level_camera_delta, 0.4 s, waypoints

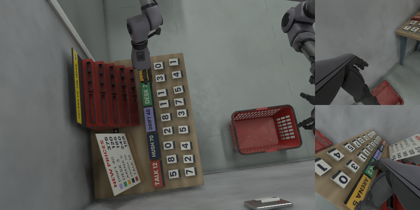R -59 1038 417, -7 99 14, 16 15 -98, 96, tips 15 -6 124, 28 127 113, 5 128 120, -10 26 83, -25 29 90. L 549 915 186, -6 98 18, 3 -18 98, 96, tips 15 12 123, 26 -105 124, 5 -106 125, -16 -106 122, -40 -102 103. Base. Camera 1101, 0 98 22, 100 0 0

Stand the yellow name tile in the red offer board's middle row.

R492528535497496493500t500500500i500501500m500499500r500502493l500498494 L500500500500500500500
